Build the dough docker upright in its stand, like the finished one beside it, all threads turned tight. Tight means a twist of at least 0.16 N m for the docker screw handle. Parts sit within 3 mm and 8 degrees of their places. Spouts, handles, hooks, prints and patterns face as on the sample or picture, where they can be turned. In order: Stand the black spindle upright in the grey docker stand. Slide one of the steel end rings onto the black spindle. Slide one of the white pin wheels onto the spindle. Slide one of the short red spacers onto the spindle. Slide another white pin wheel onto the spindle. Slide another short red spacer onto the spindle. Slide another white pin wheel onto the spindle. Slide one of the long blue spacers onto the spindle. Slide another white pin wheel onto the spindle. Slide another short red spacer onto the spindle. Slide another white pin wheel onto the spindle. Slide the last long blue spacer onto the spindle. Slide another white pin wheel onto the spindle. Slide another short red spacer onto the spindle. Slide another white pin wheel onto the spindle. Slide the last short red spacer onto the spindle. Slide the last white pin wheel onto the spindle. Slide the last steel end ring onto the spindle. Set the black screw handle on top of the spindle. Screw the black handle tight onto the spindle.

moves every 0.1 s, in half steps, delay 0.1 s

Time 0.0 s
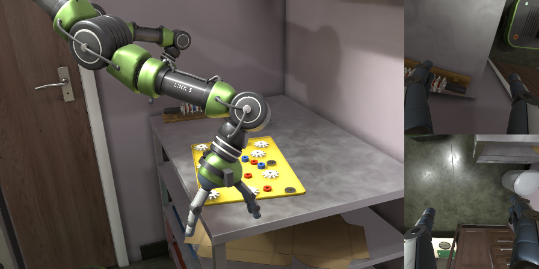C522 R502615424500600500592500539126t500425646i512574647m488574647e444526461 L457615639500600500408500461126t500575645i512426647m488426647e398529615

R496496503 L496498500
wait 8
L497498501t500499500i500501500m500501500
R504496506498500495500 L505498503501504494500t500491500i500509500m500509500
R512496515496500489500 L516500504500510487500t500488500i500512500m500512500
R524498537494500481500 L531502505502520474500t500489500i500511500m500511500
R529500562493500474500 L542504505502532465500t500489500i500511500m500511500
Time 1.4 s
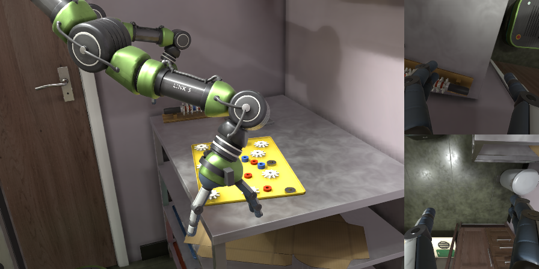C522 R504615426504600499592497539126t500425646i512574647m488574647e442529463 L460615640506600500406506465110t500564646i512437647m488437647e397530614

R522506598495502466500 L544506502502542461500t500489500i500511500m500511500
R509512630497502462500 L541504498500550460500t500489500i500511500m500511500
R483514650498502463500 L530502493501554462500t500489500i500511500m500511500
R460512659502502465500 L521500488501558467500t500489498i500511497m500511497
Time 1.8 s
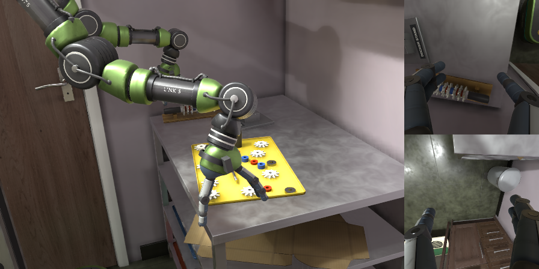C522 R508617444523597496590481539126t500425646i512574647m488574647e428542475 L468616640527596496404526490085t500552646i512449647m488449647e392535612

R436504658505502469500 L511498483504562470500t500489494i500511493m500511493
R419498652507502472500 L503498481504562475500t500488489i500512488m500512488
R402488641510502476500 L495498479506564479500t500487485i500513486m500513486
R391480631512502477500 L487498478507564481500t500489489i500511490m500511490
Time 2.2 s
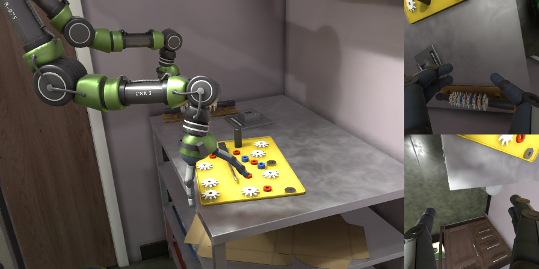C522 R497618469538592497586465537126t500425646i512574647m488574647e405553485 L470616637538592487411540522054t500537636i512465636m488465636e385540608

R381470621513500479500 L479498478507566486500t500489494i500511495m500511495
R373462611513500482500 L471498477508566488500t500499499i500500499m500500499
R366454598514500485500 L466496478511566492500t500490495i500508497m500508497
R362446587515500488500 L459496479512566495500t500497498i500502499m500502499
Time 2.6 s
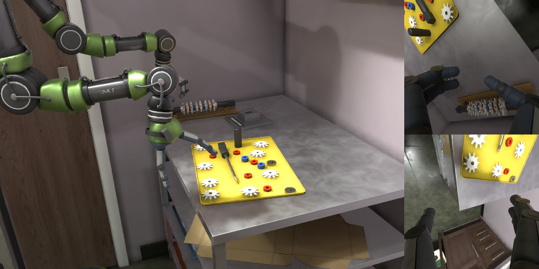C522 R480613486547588502583455534126t500425646i512574647m488574647e385556488 L467616633538590478426544551040t500529630i512472631m488472631e380544606

R360436577516500490500 L455496482513566496500t500489495i500508497m500508497
R359428566516500490500 L450496484514566498500t500502502i500499501m500499501
R360420555515498492500 L445496488515566501500t500496499i500504499m500504499
R363416545514498494500 L440494490516564504500t500504503i500498502m500498502
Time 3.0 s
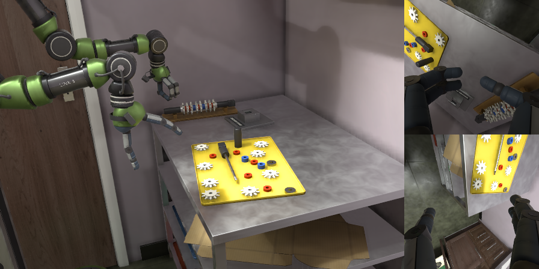C522 R455601499553584510580447529126t500425646i512574647m488574647e355552483 L459615630529591471454540579029t500523628i512477630m488477630e370549602

R377418535513498496500 L436494494519564507500i500499501m500499501
R396426524513498497500 L434492498521564508500
R425442516510498498500 L432490502521564511500
R448460510507500499500 L430488505521562513500
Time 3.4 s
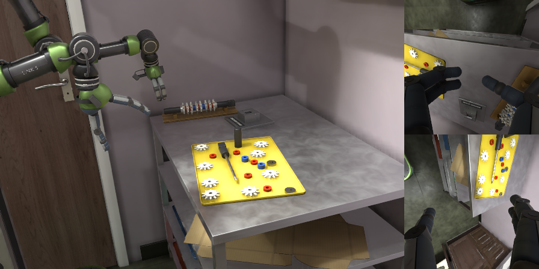C522 R439590504554583515578444527126t500425646i512574647m488574647e342547476 L449614630517595472480531593031t500525630i512476630m488476630e364552599

R472478506 L428486509521562515500
L428484513523560516500
L427480517525560517500
L427476519526560520500
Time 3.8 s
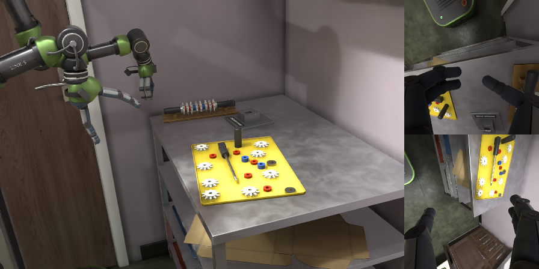C522 R434586505555582517578443525126t500425646i512574647m488574647e337544473 L436612632499599483515517597032t500525630i512476630m488476630e353554595

L426470523527558522500
L425466525529556523500
L425462529530556524500
L428458531531554527500
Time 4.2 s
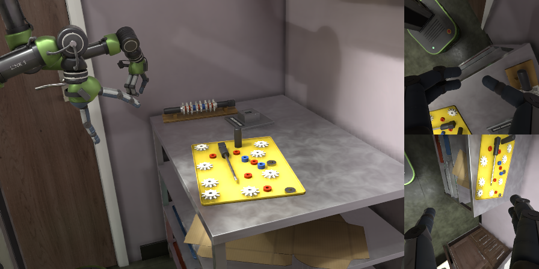C522 R434586505555582517578443525126t500425646i512574647m488574647e337544473 L426608636486599498541508591032t500525630i512476630m488476630e346555592

L432454533531552527500
L436454533529548526500
L449462526525538522500
L463472520519526516500
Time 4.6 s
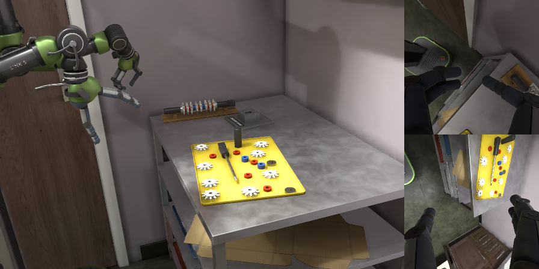C522 R434586505555582517578443525126t500425646i512574647m488574647e337544473 L414600642474594523566501575032t500525630i512476630m488476630e336556589

L479482512511516510500
hold
hold
hold
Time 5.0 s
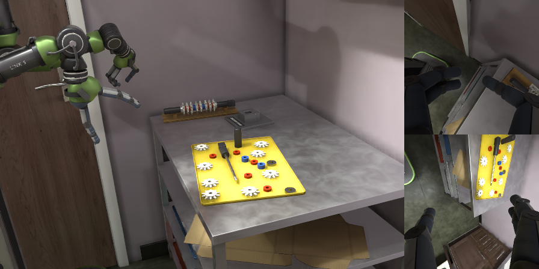C522 R434586505555582517578443525126t500425646i512574647m488574647e337544473 L411598644471591529571500570032t500525630i512476630m488476630e333556588

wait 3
R496498498
L496500498
hold
hold
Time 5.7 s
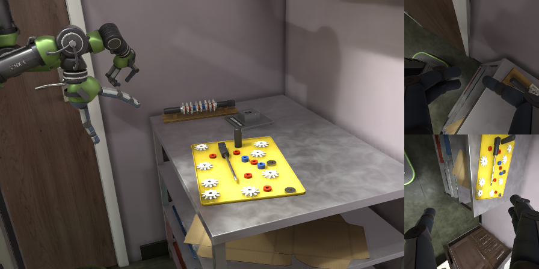C522 R434586505555582517578443525126t500425646i512574647m488574647e336544473 L411598643471591529571500570032t500525630i512476630m488476630e333556588

hold
B500500499
B503499493
B509497482
R500500500 B515494468
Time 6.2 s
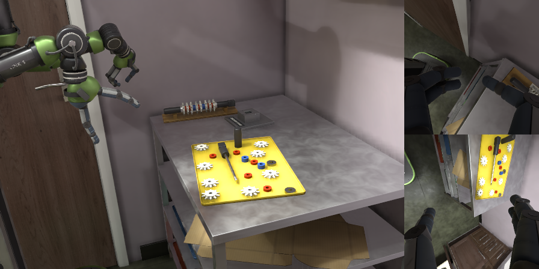C522 R434586504555582516578443524126t500425646i512574647m488574647e337544473 L413598642472591529572500569032t500525630i512476630m488476630e336556588

L505500498 B521491456
B526488445
B530486437
B532485430
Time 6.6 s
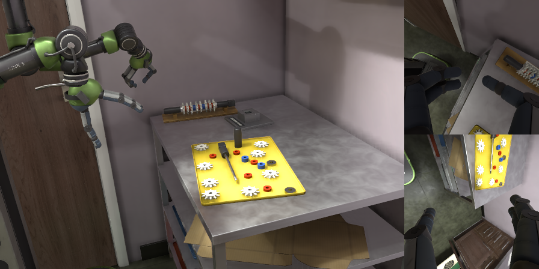C522 R438586493557582510581443515126t500425646i512574647m488574647e338544473 L434598633476591532580500560032t500525630i512476630m488476630e350556588

B533485426
B534484424
B534484425
B533485428
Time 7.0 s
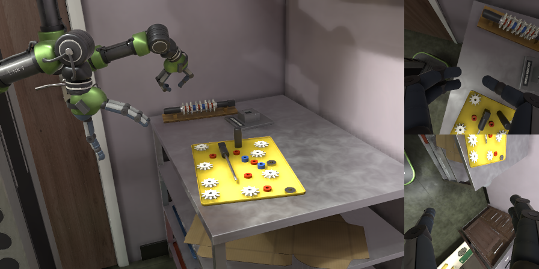C522 R444586471557582497582443497126t500425646i512574647m488574647e342544474 L470598609483591537591500541032t500525630i512476630m488476630e378556583

B530486434
B526488442
B522490452
B517493464
